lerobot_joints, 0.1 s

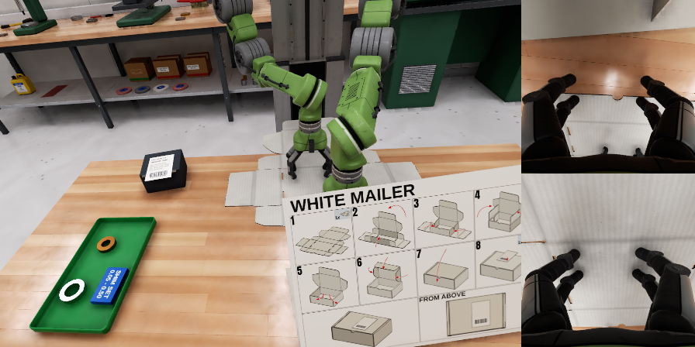R joints -30 -31 54 70 143 114 84, 357 -36 17, 1 0 -100, 1 100 0, 79, tips 18 -48 146, 18 47 146, -18 47 147, -18 -49 146. L joints -20 31 18 37 147 104 -102, 587 13 39, 0 0 -100, 2 -100 0, 92, tips 18 54 146, 18 -54 146, -18 -54 147, -18 54 147. Torso joints 784. Base. Camera 1064 -114 601, -77 -8 -63, -2 99 -10
{"right_j1.pos": -30.2, "right_j2.pos": -30.9, "right_j3.pos": 54.1, "right_j4.pos": 70.3, "right_j5.pos": 142.5, "right_j6.pos": 113.7, "right_j7.pos": 83.7, "right_grip.pos": 63, "right_thumb_x.pos": 18.4, "right_thumb_y.pos": -47.9, "right_thumb_z.pos": 146.4, "right_index_x.pos": 18.4, "right_index_y.pos": 47.1, "right_index_z.pos": 146.3, "right_middle_x.pos": -18.4, "right_middle_y.pos": 46.7, "right_middle_z.pos": 146.6, "right_ring_x.pos": -18.4, "right_ring_y.pos": -48.9, "right_ring_z.pos": 146.2, "left_j1.pos": -19.8, "left_j2.pos": 30.9, "left_j3.pos": 18.4, "left_j4.pos": 37.2, "left_j5.pos": 147.3, "left_j6.pos": 104.4, "left_j7.pos": -101.6, "left_grip.pos": 73, "left_thumb_x.pos": 18.4, "left_thumb_y.pos": 54.4, "left_thumb_z.pos": 146.5, "left_index_x.pos": 18.4, "left_index_y.pos": -54.1, "left_index_z.pos": 146.2, "left_middle_x.pos": -18.4, "left_middle_y.pos": -54.4, "left_middle_z.pos": 146.7, "left_ring_x.pos": -18.4, "left_ring_y.pos": 54.3, "left_ring_z.pos": 146.8, "t1.pos": 784.4, "forward.pos": 0.0, "left.pos": 0.0, "turn_left.pos": 0.0}

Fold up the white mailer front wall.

{"right_j1.pos": -30.0, "right_j2.pos": -29.8, "right_j3.pos": 52.5, "right_j4.pos": 69.0, "right_j5.pos": 143.5, "right_j6.pos": 112.1, "right_j7.pos": 84.2, "right_grip.pos": 65, "right_thumb_x.pos": 18.4, "right_thumb_y.pos": -47.8, "right_thumb_z.pos": 146.9, "right_index_x.pos": 18.4, "right_index_y.pos": 50.0, "right_index_z.pos": 146.7, "right_middle_x.pos": -18.4, "right_middle_y.pos": 51.6, "right_middle_z.pos": 146.9, "right_ring_x.pos": -18.4, "right_ring_y.pos": -43.3, "right_ring_z.pos": 148.2, "left_j1.pos": -19.8, "left_j2.pos": 34.4, "left_j3.pos": 13.4, "left_j4.pos": 34.3, "left_j5.pos": 149.9, "left_j6.pos": 98.4, "left_j7.pos": -98.3, "left_grip.pos": 73, "left_thumb_x.pos": 18.4, "left_thumb_y.pos": 54.5, "left_thumb_z.pos": 146.4, "left_index_x.pos": 18.4, "left_index_y.pos": -54.0, "left_index_z.pos": 146.3, "left_middle_x.pos": -18.4, "left_middle_y.pos": -54.0, "left_middle_z.pos": 146.3, "left_ring_x.pos": -18.4, "left_ring_y.pos": 54.0, "left_ring_z.pos": 146.3, "t1.pos": 783.5, "forward.pos": 0.0, "left.pos": 0.0, "turn_left.pos": 0.0}
